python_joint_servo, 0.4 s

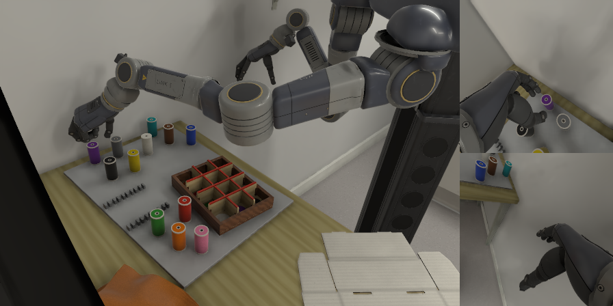R joints 95 9 -54 137 31 -108 -21, 325 -316 112, 0 0 -100, 100 0 0, 96, tips 15 -12 123, 21 106 124, 4 106 125, -13 107 122, -28 104 102. L joints 13 79 -85 45 55 -51 66, 742 81 106, 10 -29 -95, -95 -32 -1, 40, tips 15 -19 124, 24 -74 125, 6 -74 125, -10 -40 66, -22 -39 59. Torso joints 571. Base. Camera 384 872 627, 1 -82 -57, -100 -5 5
right.servo_j([1.653, 0.149, -0.941, 2.387, 0.539, -1.881, -0.360])
right.gripper.move(0.096)
right.move_thumb(0.015, -0.012, 0.123)
right.move_index(0.021, 0.106, 0.124)
right.move_middle(0.004, 0.106, 0.125)
right.move_ring(-0.013, 0.107, 0.122)
right.move_little(-0.028, 0.104, 0.102)
left.servo_j([0.225, 1.387, -1.483, 0.788, 0.965, -0.894, 1.150])
left.gripper.move(0.040)
left.move_thumb(0.015, -0.019, 0.124)
left.move_index(0.024, -0.074, 0.125)
left.move_middle(0.006, -0.074, 0.125)
left.move_ring(-0.010, -0.040, 0.066)
left.move_little(-0.022, -0.039, 0.059)
torso.move(0.571)
base.move(0.000, 0.000, 0.000)

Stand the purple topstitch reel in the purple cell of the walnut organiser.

right.servo_j([1.653, 0.151, -0.940, 2.387, 0.542, -1.882, -0.358])
left.servo_j([0.108, 1.372, -1.488, 0.623, 0.929, -0.856, 1.261])
left.gripper.move(0.039)
left.move_thumb(0.015, -0.020, 0.124)
left.move_little(-0.022, -0.040, 0.059)
